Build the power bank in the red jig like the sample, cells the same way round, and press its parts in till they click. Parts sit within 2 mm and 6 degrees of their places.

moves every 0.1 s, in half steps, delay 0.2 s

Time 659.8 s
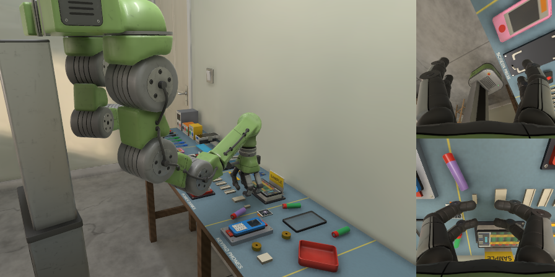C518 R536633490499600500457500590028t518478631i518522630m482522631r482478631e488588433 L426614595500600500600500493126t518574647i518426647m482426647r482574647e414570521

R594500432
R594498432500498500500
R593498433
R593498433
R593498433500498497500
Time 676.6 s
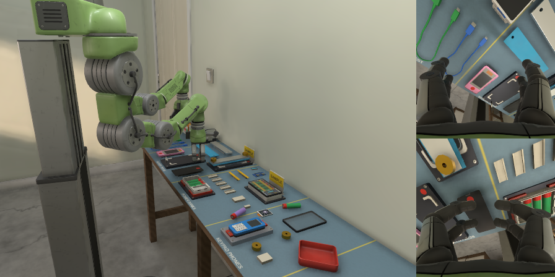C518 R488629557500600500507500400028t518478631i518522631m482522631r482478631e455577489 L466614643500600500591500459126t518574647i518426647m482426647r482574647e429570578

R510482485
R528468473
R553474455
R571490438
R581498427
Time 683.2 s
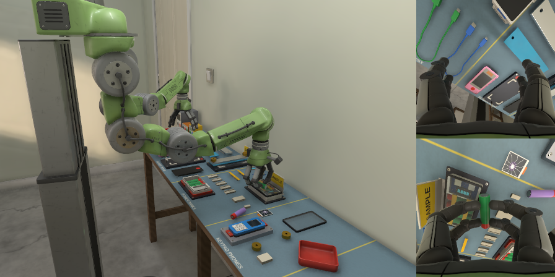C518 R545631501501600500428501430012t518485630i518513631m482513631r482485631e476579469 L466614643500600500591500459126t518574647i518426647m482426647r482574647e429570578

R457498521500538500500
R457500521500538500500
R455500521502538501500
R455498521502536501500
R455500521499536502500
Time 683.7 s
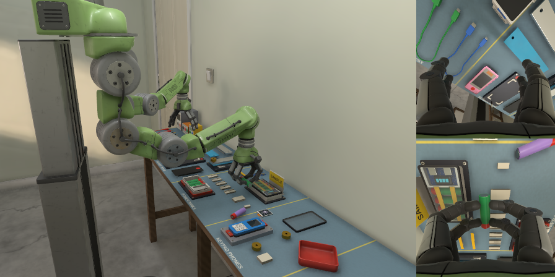C518 R533631507501600500409501459012t518485630i518513631m482513631r482485631e468583469 L466614643500600500591500459126t518574647i518426647m482426647r482574647e429570578

R455500521499538502500
R457500521500538500500
R457500521502538501500
R457498521502538501500
R455498521500538500500
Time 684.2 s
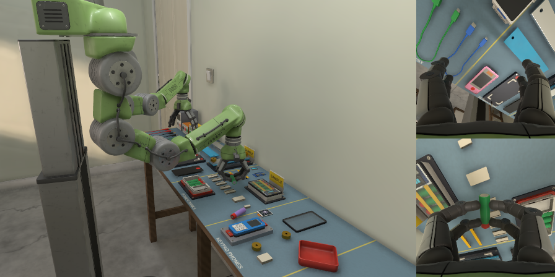C518 R522631513501600500400501493012t518485630i518513631m482513631r482485631e461586469 L466614643500600500591500459126t518574647i518426647m482426647r482574647e429570578

R455498521500536500500r500513492
R455500521499536502500
R455500521501538503500
R457498521502538501500
R457498521500538500500
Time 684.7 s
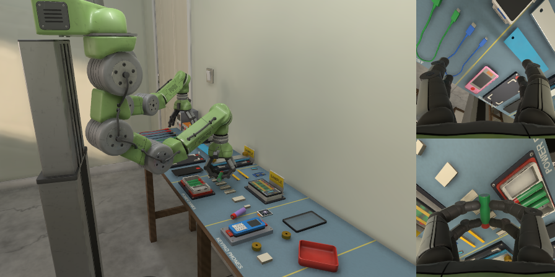C518 R510631519500600499404500527012t518485630i518513631m482513631r482485631e456589469 L466614643500600500591500459126t518574647i518426647m482426647r482574647e429570578

R454500522500538500500
R455500521500538500500
R455498521502538501500
R457498521502538501500e488500502
R457500521502536501500e487494501 Le500500500
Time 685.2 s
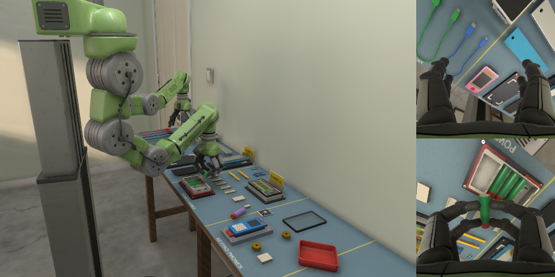C518 R499631525501600500419501559012t518485630i518513631m482513631r482485631e452592469 L466614643500600500591500459126t518574647i518426647m482426647r482574647e429570578

R457500521500536500500
R455500521500538500500
R457504521502538501500
R460512518502534501500
R471522512499524502500
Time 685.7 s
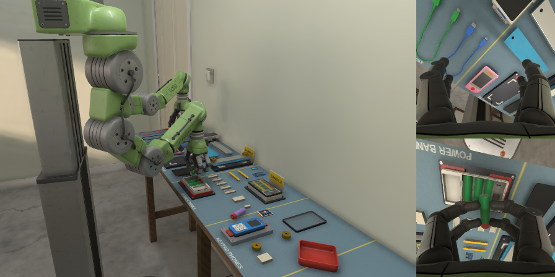C518 R487631532501600500444501583012t518485630i518513631m482513631r482485631e448592469 L466614643500600500591500459126t518574647i518426647m482426647r482574647e429570578

R482526508500514500500
R490518503502506501500
R496506498502502501500
hold
hold
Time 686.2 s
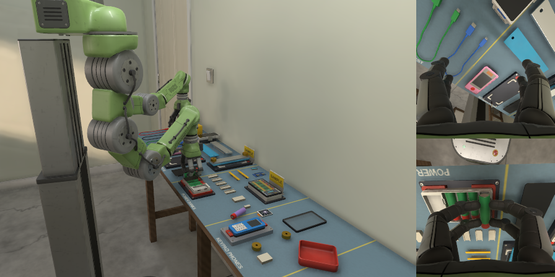C518 R482636535500600500458500591012t518485630i518513631m482513631r482485631e446596469 L466614643500600500591500459126t518574647i518426647m482426647r482574647e429570578

hold
R499500497
R499502497500502500500
R499506497
R499508497
R499510497
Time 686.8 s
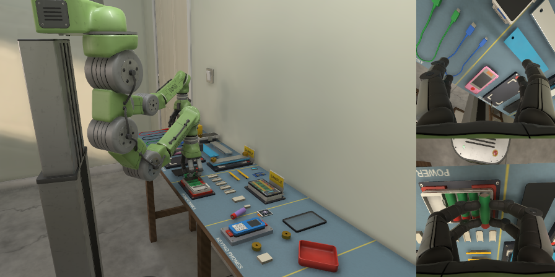C518 R482637534500600500459500591012t518485630i518513631m482513631r482485631e446596469 L466614643500600500591500459126t518574647i518426647m482426647r482574647e429570578

R499510497t500504498i500492496m500491496r500510494
R499506497t500501499i500497499m500497499r500504498
R498502499t500499500i500501500m500501500r500499500
Rt500498500
Rt500498500i500503500m500503500r500498500
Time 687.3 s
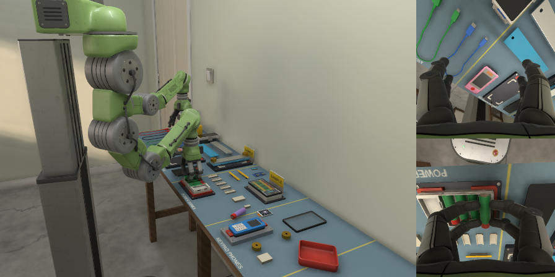C518 R482639534500600500459500591012t518485630i518513631m482513631r482485631e446597469 L466614643500600500591500459126t518574647i518426647m482426647r482574647e429570578

R499500497t500497500i500503500m500504500r500497500
Rt500497500i500504500m500505500r500496500
Rt500498500
R499498497m500503501
R499494497m500503501
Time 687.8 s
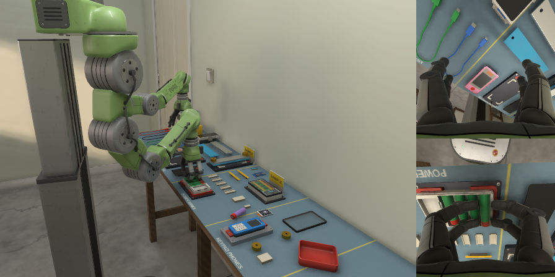C518 R482640534500600500459500591020t518481631i518517631m482517631r482481631e446597469 L466614643500600500591500459126t518574647i518426647m482426647r482574647e429570578

R499488497t500505500i500497500m500497500r500504499
R501486492t500506500i500495500m500494499r500506499
R503488488t500505500i500495500
R502494490t500503500i500495500m500494500r500505500
R500494496t500503500i500495500m500495500r500505500
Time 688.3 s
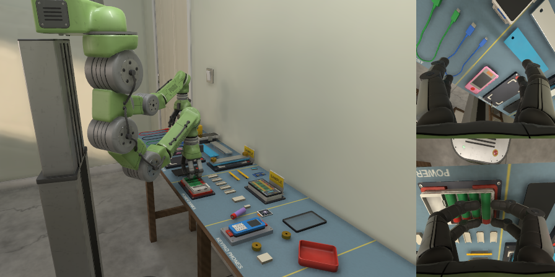C518 R482637533500600500459500591013t518485631i518515631m482515631r482484630e446596469 L466614643500600500591500459126t518574647i518426647m482426647r482574647e429570578

R499498497t500503500i500495500m500495500r500505500
R499502497t500503500i500495500m500495500r500505500
R499508497t500504500i500495500m500495500r500505500
R499510497t500504500i500496500m500495500r500505500
R499512497t500504500r500504500
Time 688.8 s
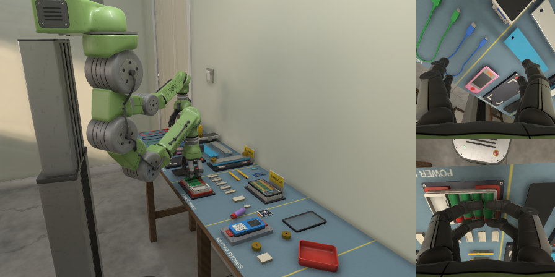C518 R482637533500600500459500591002t518490631i518508631m482508631r482491631e446596468 L466614643500600500591500459126t518574647i518426647m482426647r482574647e429570578

R499514497t500500499i500499499m500499499r500501499
R499516497t500502498i500495497m500496498r500504497
R499518497r500505497
R500516496r500505498
hold
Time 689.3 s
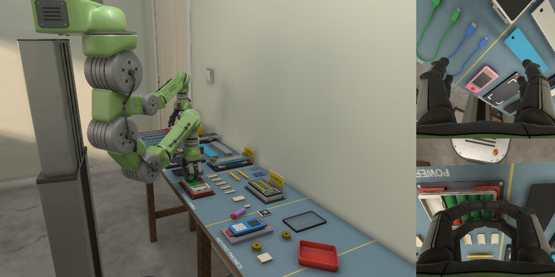C518 R482640533500600500459500591000t518492630i518505630m482505629r482493631e446597468 L466614643500600500591500459126t518574647i518426647m482426647r482574647e429570578

Rr500504498
Rt500502499
Ri500497499m500498499
Rt500501499
Rr500503498
Ri500498499
hold
hold
Ri500498500m500499500
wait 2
R504484491498498499500 L516500481500486500500t500497500i500503500m500503500r500497500
R512462481498494499500r500502498 L535502462500472500500t500492500i500509500m500509500r500491500
R536454459500486500500 L546504452500466500500t500488500i500512500m500512500r500488500
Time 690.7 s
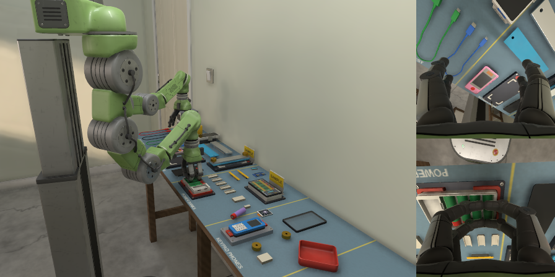C518 R482640533500600501459499591000t518492630i518504629m482505629r482493631e446598468 L466614643500600500591500459126t518574647i518426647m482426647r482574647e429570578

R559464435500478500500 L547504448500462500500t500490500i500511500m500511500r500489500
R572476423500474500500 L548504446500462500500t500492500i500511500m500511500r500489500
R578484419498472499500 L550504447498462499500t500494500i500511500m500511500r500489500
R578488419498470499500 L550506447498462499500t500495500i500511500m500511500r500489500
R578488419498470499500 L550504447498460499500t500494499i500511499m500511499r500489499
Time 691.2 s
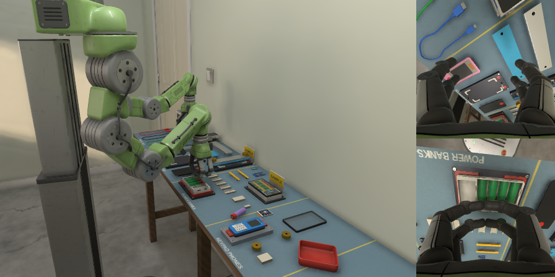C518 R492632523500600501448499586000t518492630i518505630m482505630r482492630e447593464 L476615633500600500599500485105t518561647i518440647m482440647r482560647e432573573

R578490419498472499500e511492494 L549504449500460500500t500493500i500511495m500511495r500489495e515506484
R579488418499472497500e514498497 L550504447501462498500t500492500i500512490m500512490r500488490e515500484
R579488418501472498500e517502496 L550504447499462497500t500491498i500513485m500513485r500487485e515500484
R578488419500470500500 L547504448498460499500t500491495i500511489m500511489r500489489
R580488420498470499500 L549504449498460499500t500491491i500510494m500510494r500490494
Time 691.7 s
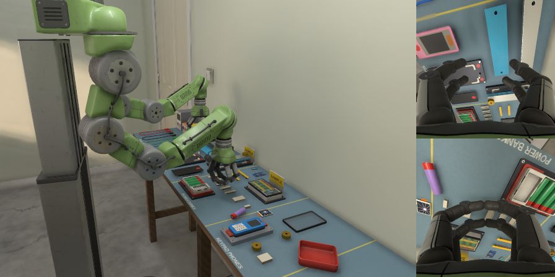C518 R515629500500600501426500567000t518492630i518505630m482505630r482492630e453590461 L491617618500600499597500524072t518549647i518461642m482461642r482539642e436576569

R580488420498472499500 L550504447499462497500t500491488i500510498m500510498r500490498
R578488419498472499500 L550504447501462498500t500489489i500512499m500512499r500488499
R578488419499472497500r500503499 L547504448500460500500t500491494i500505500m500505500r500495500e524504488
R575486421499472497500 L549504449498460499500t500492497i500505500m500505500r500495500e525502491
R571488425499472497500 L549504449499462497500t500493499
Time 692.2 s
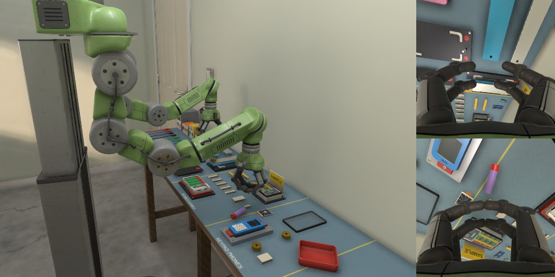C518 R534626481499600501412499548000t518492630i518505630m482505630r482492630e465585459 L503618606501600499584500554042t518534635i518476631m482476631r482524631e442578565

R556490441499478497500 L549504449499462497500t500494500
R540492460499486497500 L549504449499460497500t500495500
R519494480499492497500 L547504448498460499500t500495500
Ri500498499e502466501 L546504450498462499500t500499499i500503499m500503499r500497499
Re497468501 L546504450501462498500t500496497i500508496m500508496r500492496
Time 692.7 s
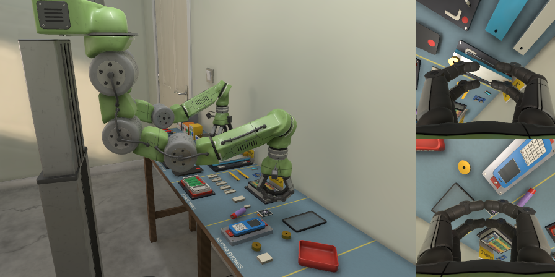C518 R552624463500600501404499527000t518492630i518505630m482505630r482493630e478580455 L517620592502600499560500580023t518522631i518483631m482483631r482517631e449580563

R497498501 L547504448501460498500t500499500i500501500m500501500r500499500
Re499466502 L549504449499460497500t500498501i500497501m500497501r500503501
Re499466502 L549504449499462497500
Re499466502 L549504449499462497500
Rt500501500e499466502 L548504450499460497500
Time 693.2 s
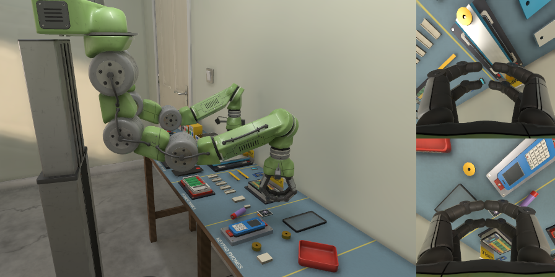C518 R554623461501600500403501524000t518492630i518505630m482505630r482493630e479579455 L530621578502600500528500596015t518517630i518487629m482487629r482513629e458581559

Re499466502 L548504450501460498500
Re499466502 L546504450501460498500
Rt500501499e500466500 L547504448499462497500
Re500466500 L546506450499462497500
Re500466500 L545518453501464498500
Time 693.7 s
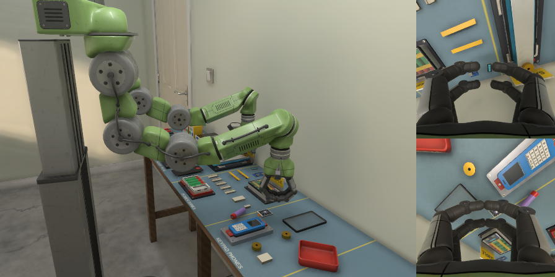C518 R554623461501600500403501524000t518491630i518505630m482505630r482493630e479579455 L546623564503600501488499599017t518517631i518483630m482483630r482517630e469578554

Re500466500 L538530459501468498500
Re500466500 L524542473499478497500
Re500466500 L509548489499488497500
Re500466500 L501546498
Re500468500 L497538501e502504501
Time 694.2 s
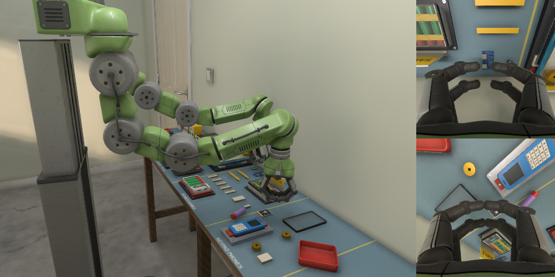C518 R554624461501600500403501524000t518491630i518505630m482505630r482493630e479579455 L556628553503600502461499592017t518517631i518483630m482483630r482517630e478573549

L497522503e503508503
R497498501500500500500 Le503506503
hold
hold
hold
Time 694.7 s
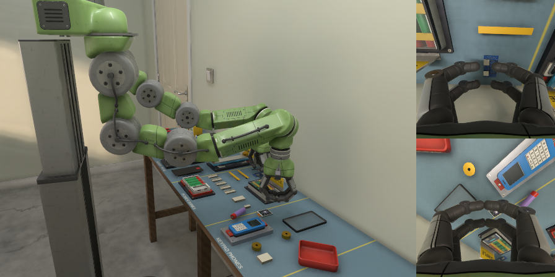C518 R554624461500600500403500524000t518491630i518505630m482505630r482493630e478576455 L557638552503600502458500591017t518517631i518483630m482483630r482517630e478575549

hold
R497498503 L494496500
Rt500502500i500497499
R497498503t500502500
Rt500502499
hold
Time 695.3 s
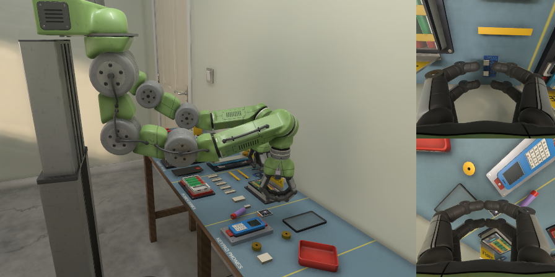C518 R554624461500600500403500524000t518491630i518505630m482505630r482493630e478576455 L557638552503600502458500591017t518517631i518483630m482483630r482517630e477576549

hold
Rm500499499r500502498 L500512504
L505526509
Ri500498498 L506528507
Rr500502499 L503522503
Rt500501499 L497518501
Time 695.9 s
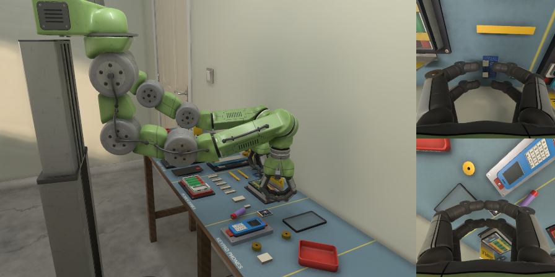C518 R554623462500600500403500524000t518492630i518504631m482506630r482493630e478576455 L558641553503600502458500591017t518517631i518483630m482483630r482517630e478575549

L496516500t500497500i500502500m500502500r500498500
Rm500498499 L496510500t500494500i500504500m500504500r500496500
Li500504500m500504500r500496500
L497500501t500496500i500504500m500504500r500496500
Lt500497500i500504500m500504500r500496500
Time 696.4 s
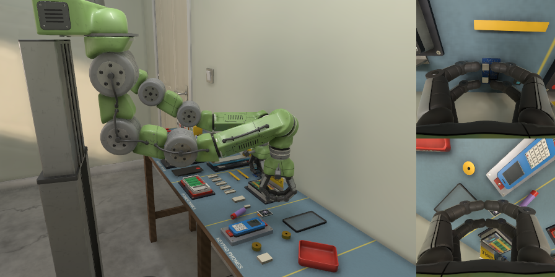C518 R554624462500600500403500524000t518492630i518505630m482506630r482493630e478576455 L558646553503600502458500591013t518514631i518485630m482485630r482515630e479574549

Lt500502500i500499500m500504500r500496500
Li500499500m500499500r500496500
Lt500499499i500503499m500502499r500498499
Rr500503499 Lt500495498i500507497m500506497r500494497
Lt500496498r500495497
